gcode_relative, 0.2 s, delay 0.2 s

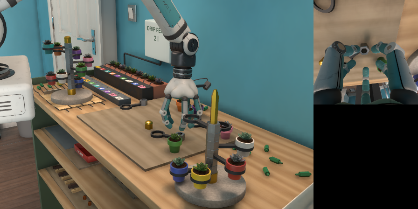R 599 132 70, -7 -6 -100, -72 -69 9, 53, tips 0 -35 146, 33 -11 146, 20 28 146, -20 28 146, -33 -11 147. Camera 160 -844 504, 33 89 -33, 94 -35 0

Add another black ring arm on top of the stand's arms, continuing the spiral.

G91 G1 X-0.8 Y-0.2 Z-10.7 A0.0 B0.0 C0.0 S53.5
